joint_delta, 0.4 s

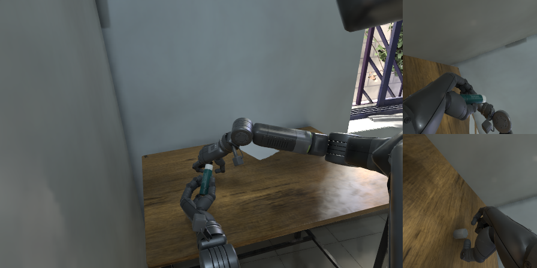R joints 53 56 -39 93 54 -57 -12, 612 -369 42, 23 -26 -94, 85 53 7, 23, tips 17 20 106, 17 73 108, 6 44 74, -10 40 66, -22 39 60. L joints 23 -6 -40 102 6 -19 106, 492 -177 159, 17 -95 28, -98 -13 15, 16, tips 16 -30 124, 23 -62 125, 7 -59 125, -10 -43 56, -22 -42 51. Torso joints 184. Camera 160 277 543, 54 -74 -40, -82 -56 -8

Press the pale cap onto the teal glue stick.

R477491497484482533503500t500500500i500500500m500500499r500500500l500500500 L500500500500500500500485t501477492i499511496m499512494r500501500l500500500
